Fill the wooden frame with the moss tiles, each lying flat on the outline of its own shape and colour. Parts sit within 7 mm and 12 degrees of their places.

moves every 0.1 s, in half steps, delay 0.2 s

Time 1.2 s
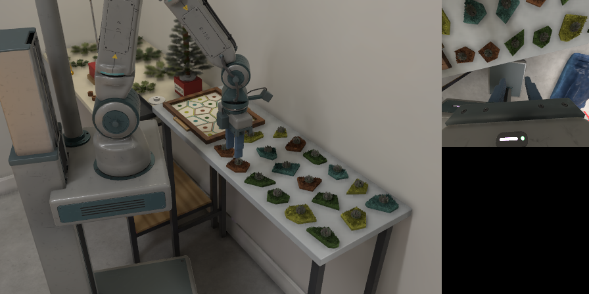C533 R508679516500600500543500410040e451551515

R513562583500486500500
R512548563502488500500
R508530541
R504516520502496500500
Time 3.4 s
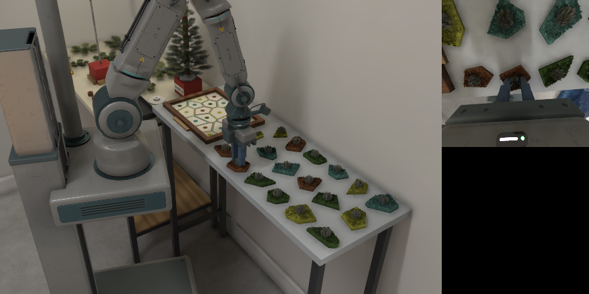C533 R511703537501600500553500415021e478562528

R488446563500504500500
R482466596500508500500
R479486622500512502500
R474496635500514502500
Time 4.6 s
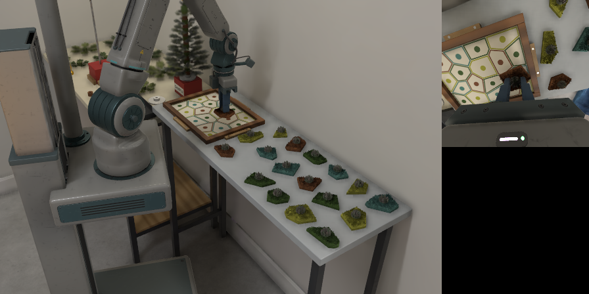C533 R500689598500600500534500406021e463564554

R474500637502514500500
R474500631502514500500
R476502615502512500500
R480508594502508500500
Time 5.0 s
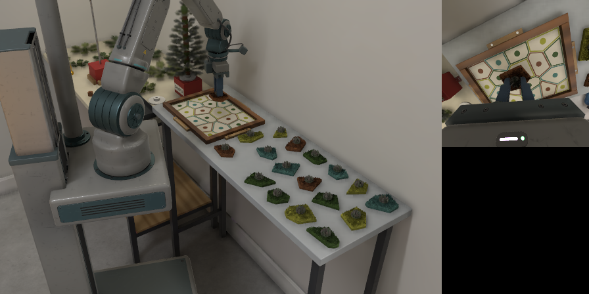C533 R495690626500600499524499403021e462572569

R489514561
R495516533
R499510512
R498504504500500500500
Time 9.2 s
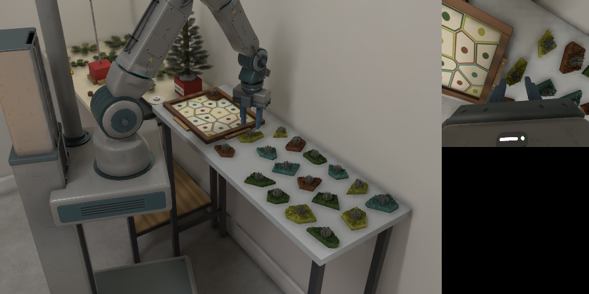C533 R522695577500600500589500454040e481567540

hold
R500520502
R498538502
R498544502
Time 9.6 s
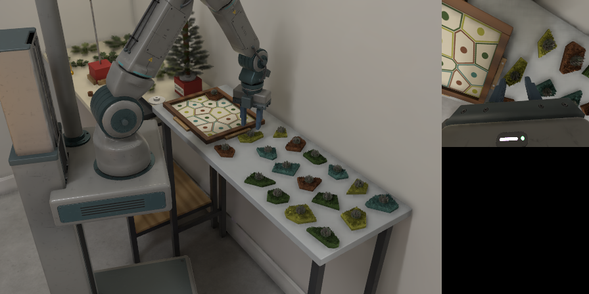C533 R522695577500600500589500454040e482567540

R500530500
R500516500
R500506500500500500479
R500500500
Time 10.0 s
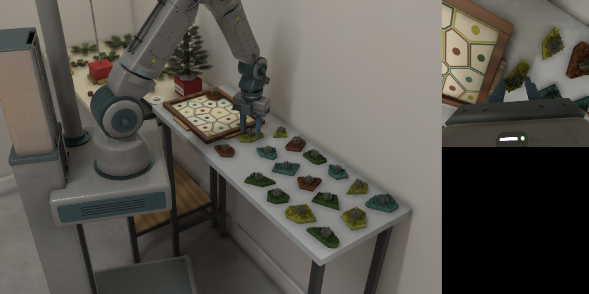C533 R522702577500600500589500454040e485571543

hold
hold
R500498500
R500486500
R500472500
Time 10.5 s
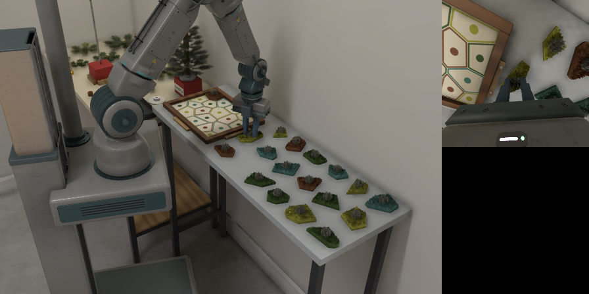C533 R522703577500600500589500454021e486571544

R499454506500502500500
R497446514500508500500
R497448532500526500500
R494462547500546500500
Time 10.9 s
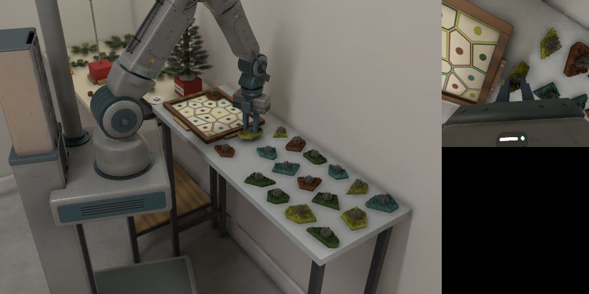C533 R522698577500600500588500453021e483569542

R495478555500564500500
R495490555500574500500
R494496551500580500500
R494500549500582500500
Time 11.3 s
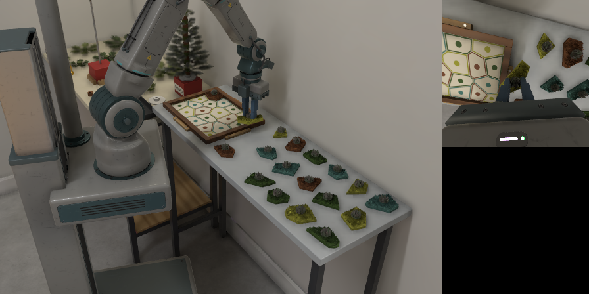C533 R521690585500600500572500431021e477566545

R494500549502582500500e478512548
R495500553502580500500
R493504557500574500500
R493510559500562500500
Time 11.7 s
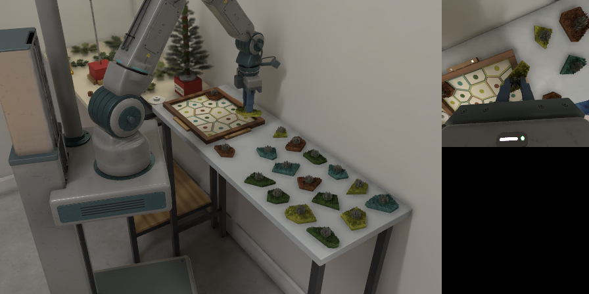C533 R521690596500600500524500403021e474569554

R496514547500540500500
R498516526
R501512510
hold
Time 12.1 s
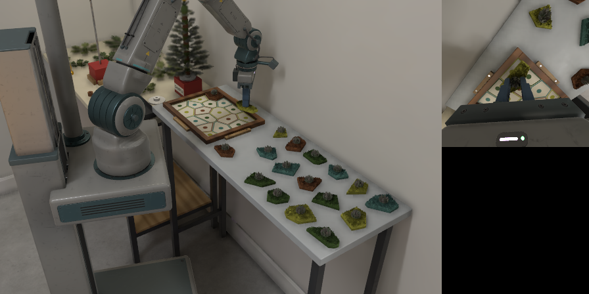C533 R519691607500600500481500402021e471573564

hold
hold
hold
hold
R498516500500502500500
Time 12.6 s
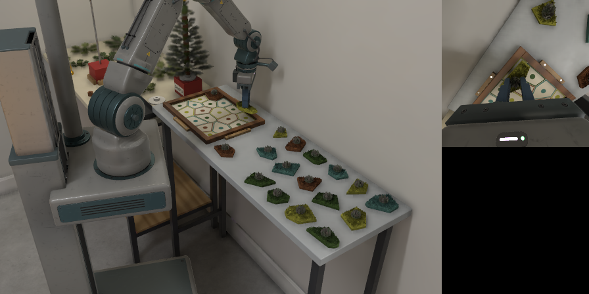C533 R520693608500600500480500402021e471574565

R498530500
R498538500
R502532500
R502526498
R504520500
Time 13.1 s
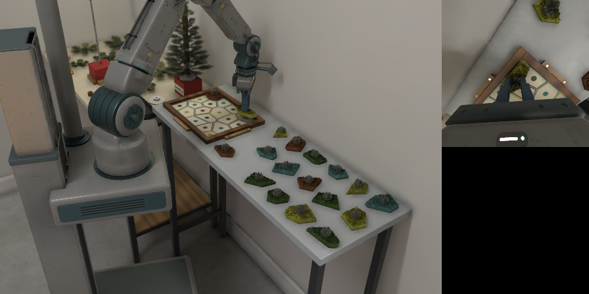C533 R519698608500600500479500402021e473576567

hold
R500504500
hold
hold
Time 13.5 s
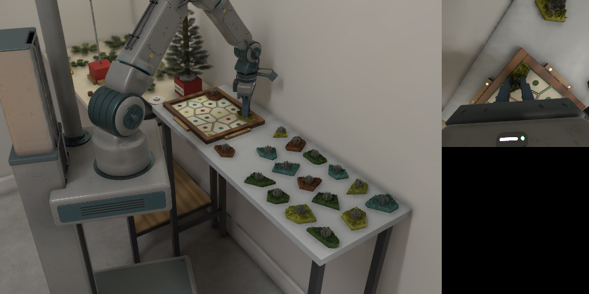C533 R520702608500600500479500402021e475579568

R500498500500500500509
R500496500
R500486500
R500474496
R501460486
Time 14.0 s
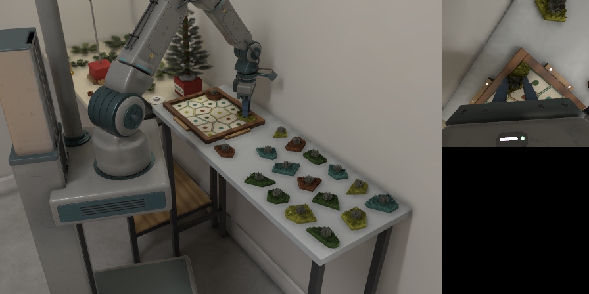C533 R520702608500600500479500402030e475578568

R501456468500500500510
R504466435
R508482405
R512494383
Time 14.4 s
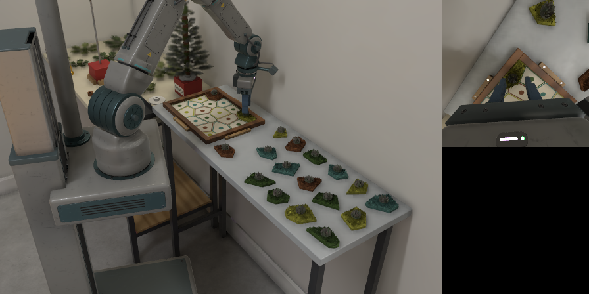C533 R520696606500600500479500402040e472574564

R511498375
R511500371
R508500369
R508500369
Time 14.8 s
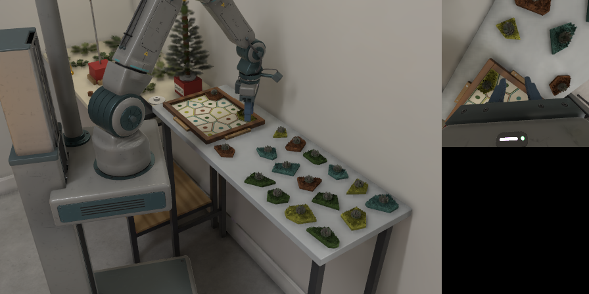C533 R521693584500600500479500402040e473567553

R508500369
R511500371500498500500
R511500371
R509500373
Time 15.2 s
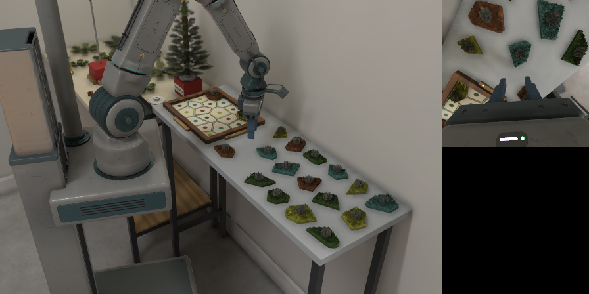C533 R523693557500600500479500402040e474562540

R507500379
R507504397
R507508417
R505514447
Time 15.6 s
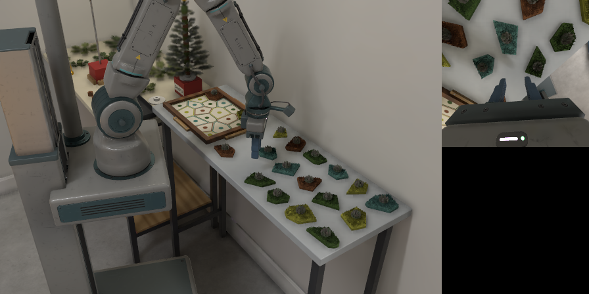C533 R524693532500600501480501402040e475560527

R503514472
R501510490
hold
hold
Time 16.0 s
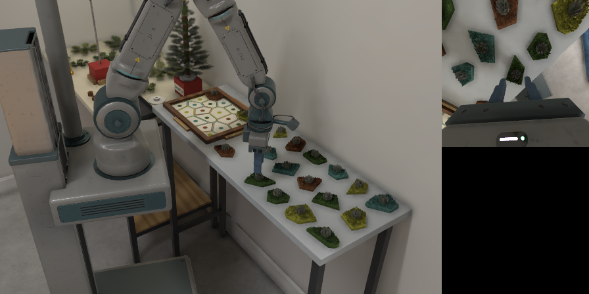C533 R525695520500600501480501402040e478561521

R500500500
hold
R500512500
R502532502
R502544502
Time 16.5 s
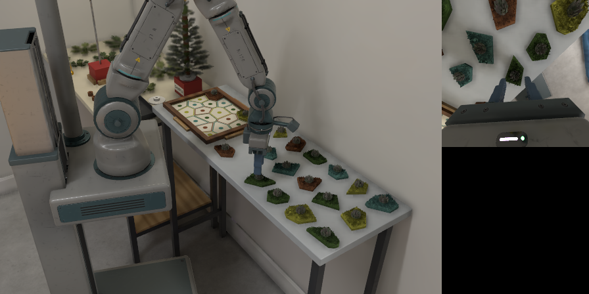C533 R525695519500600500480500402040e479561521

R504538500
R500522500
hold
R500502500500500500478
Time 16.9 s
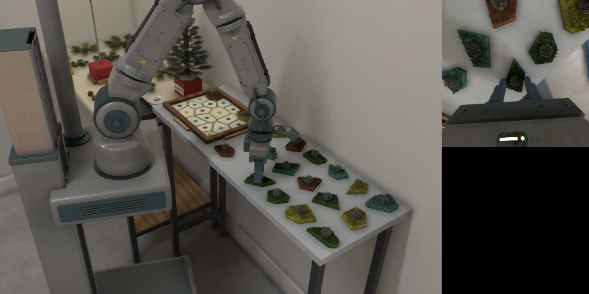C533 R525703519500600500480500402040e485565522

hold
hold
hold
R500492500
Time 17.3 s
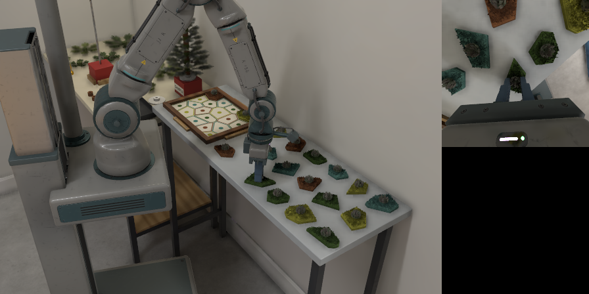C533 R525703519500600500480500402021e486566522

R500480500
R497462506
R491444513500498500500
R481440534498494500500
R465452557498488500500
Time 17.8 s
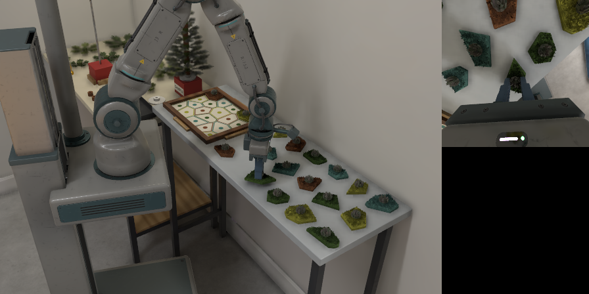C533 R525700520500600500480500402021e483564522

R449474585500478500500
R439490602500468500500
R434498610500462500500
R430500615500460502500
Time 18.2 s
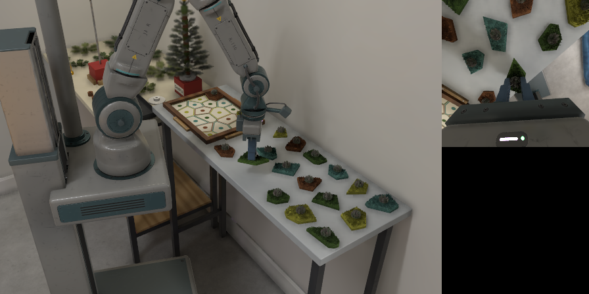C533 R519690530500600500488500401021e471558526

R432500615502460502500
R432500613502460502500
R432500615502460500500
R432500615500460500500
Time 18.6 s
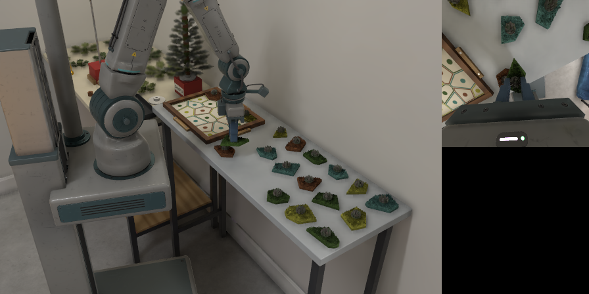C533 R507690550500600499512499401021e464556533

R432500615500460500500
R432500613500460500500
R432500613502460500500
R432500613502458502500
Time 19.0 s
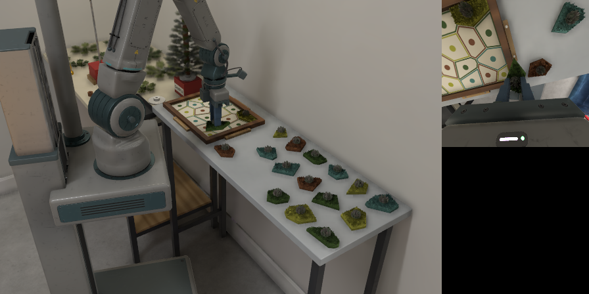C533 R492690576500600499542499409021e460557541

R432498615500460502500
R432500615500460500500
R432500613502460500500
R435500608502462500500
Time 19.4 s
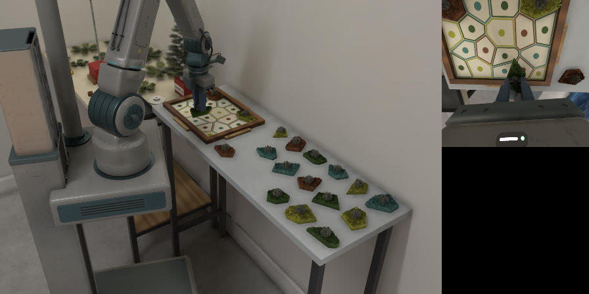C533 R479690599500600500566500425021e457560552

R442500598502470500500
R449506583500480500500
R463510560500488500500
R479514536
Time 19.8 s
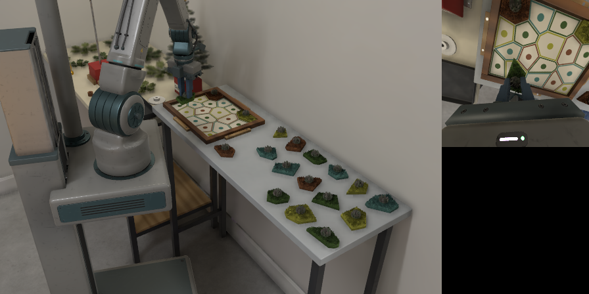C533 R466690622500600500583500444021e455566563

R491512517
R498508504
hold
hold
